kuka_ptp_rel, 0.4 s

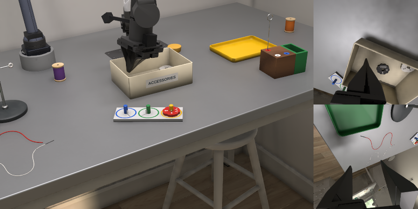R joints -24 -3 112 58 58 -26, 339 -344 115, 40 40 -83, -19 92 35, 75. L joints 22 3 120 54 82 28, 273 169 45, 0 -14 -99, -11 98 -14, 0. Camera 1210 -256 486, -78 42 -47, 49 87 -4

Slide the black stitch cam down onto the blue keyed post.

L: PTP_REL {A1 -0.53, A2 -1.42, A3 1.25, A4 0.03, A5 7.21, A6 12.71}
